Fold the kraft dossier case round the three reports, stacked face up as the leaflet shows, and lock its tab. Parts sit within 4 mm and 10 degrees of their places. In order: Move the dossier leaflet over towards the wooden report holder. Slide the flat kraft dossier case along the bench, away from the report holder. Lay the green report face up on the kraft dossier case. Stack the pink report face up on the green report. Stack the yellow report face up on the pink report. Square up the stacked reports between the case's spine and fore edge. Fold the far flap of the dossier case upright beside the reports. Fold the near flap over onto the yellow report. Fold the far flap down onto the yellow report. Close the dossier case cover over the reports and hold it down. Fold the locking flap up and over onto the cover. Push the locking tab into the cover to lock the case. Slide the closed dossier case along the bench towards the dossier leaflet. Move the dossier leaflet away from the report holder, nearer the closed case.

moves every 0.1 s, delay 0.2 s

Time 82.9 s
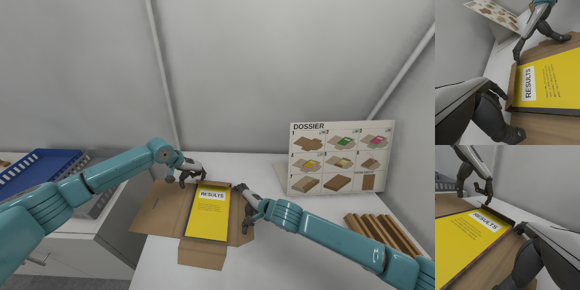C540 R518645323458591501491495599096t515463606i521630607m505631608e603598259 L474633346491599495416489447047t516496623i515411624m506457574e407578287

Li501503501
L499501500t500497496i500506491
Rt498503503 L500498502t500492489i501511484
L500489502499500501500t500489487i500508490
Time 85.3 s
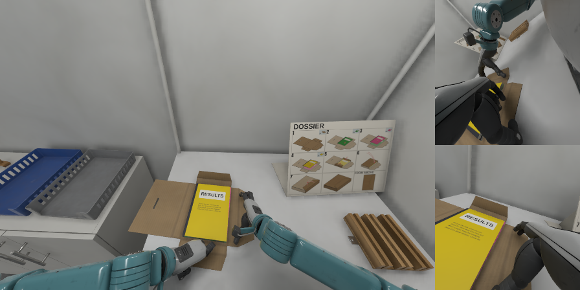C540 R517643315460591514523495597096t515464606i521630607m504630608e596607249 L485644281507600505421509439030t516484607i516422608m506457574e390596251

hold
hold
R500504501500501500500e500499501 L499504501
R500508500 L499503502
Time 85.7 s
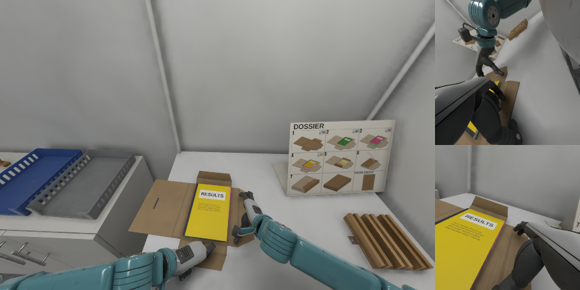C540 R517643315460591514523495597096t515464606i521630607m504630608e596607249 L485646281507600505421509439030t516484607i516422608m506457574e390597251

R500508500
R500507500 L500503504
R500505500 L500503506t500501500
R500505500500500499500 L501502509
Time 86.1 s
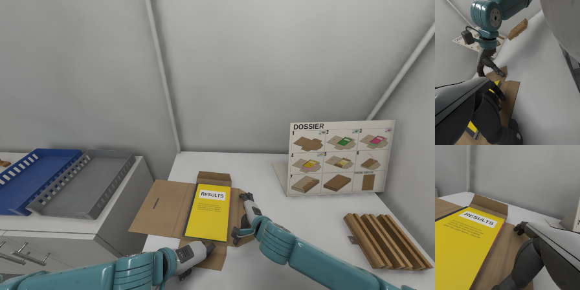C540 R517645315460590515524495597096t516463606i521630607m504630608e595607249 L485646281507600505421508439030t516484607i516422608m506457574e390597251

L500499507e500497507
L500496504
Rt498501501 L500495502t499500500
Rm499499501 L500497500
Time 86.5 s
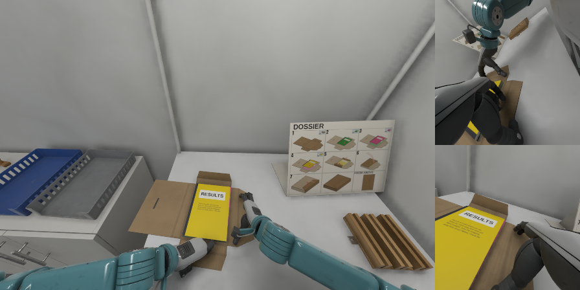C540 R517646315460591515524495597096t516463606i521630607m505631608e595607249 L485646283507600505421508439030t517484607i516422608m506457574e390596253

L499499497t498499500
L499501493
Rt497501501 L499504494
L500507498t501500500
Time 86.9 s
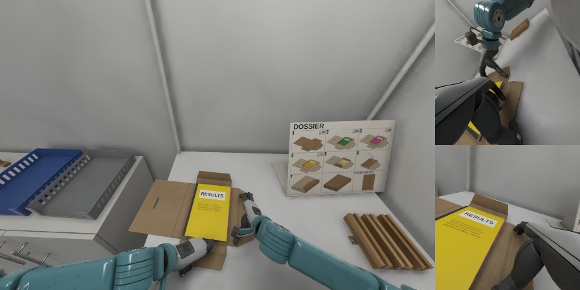C540 R517646315460591515524495597096t516463606i521630607m505631608e595607249 L485644283507600505421509439031t516485607i516422608m506457574e390596253

L500506502
Rm499498502 L500503505t501500500
L501503507
R500504499 L501503508
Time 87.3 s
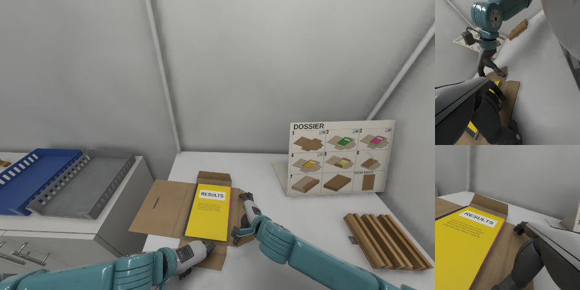C540 R517646315460591515524495597096t516463606i521630607m505631608e595607249 L485646281507600505421509439030t515484607i516422608m506457574e390596252

R499498499t497501501 L500502506
R499491498501501500500m498498501 L500500503t499500500
R495489490501507500500t497501501m499499500 Lt498500500
R491491482501514500500t501500500m500501499 L500499501
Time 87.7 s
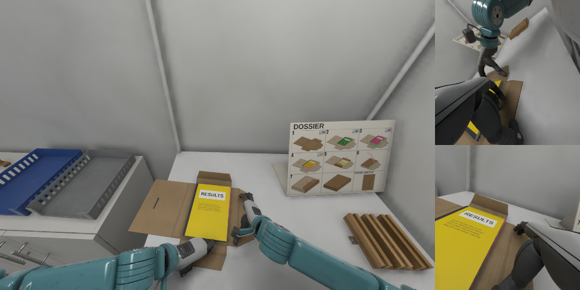C540 R517645315461591514524495597096t515464606i521630607m504630609e595607249 L485646283507600505421508439030t517484607i516422608m506457574e390596254

R488497483501517499500m501501499e471517489 L500498501
R489503490502517499500 L500498501
R493509497501511499500 L500498501t499500500
R497511499 L500497501
